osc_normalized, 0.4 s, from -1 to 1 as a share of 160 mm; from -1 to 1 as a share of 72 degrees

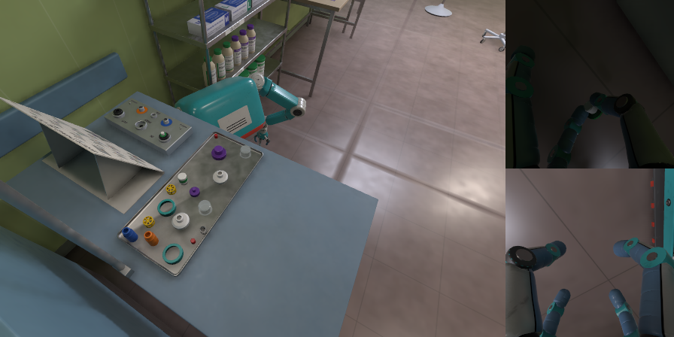R 86 -360 181, 1 1 -100, 87 49 1, 70, tips 0 -42 123, 41 0 123, 0 42 123, -42 0 123. L 291 646 68, 25 28 -93, 86 39 34, 7, tips 0 10 123, 76 0 122, 0 -11 123, -79 0 121. Base. Camera -807 567 1578, 43 -41 -81, -65 -76 3

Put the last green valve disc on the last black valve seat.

[0.000, 0.000, 0.000, 0.000, 0.000, 0.000, -0.11, 0.000, 0.000, 0.000, 0.000, 0.000, 0.000, 0.000, 0.000, 0.000, 0.000, 0.000, 0.000, -0.008, 0.030, 0.050, 0.002, 0.006, -0.031, 1.00, 0.000, 0.000, 0.000, 0.000, 0.000, 0.000, 0.000, 0.000, 0.000, 0.000, 0.000, 0.000, 0.000, 0.000, 0.000]
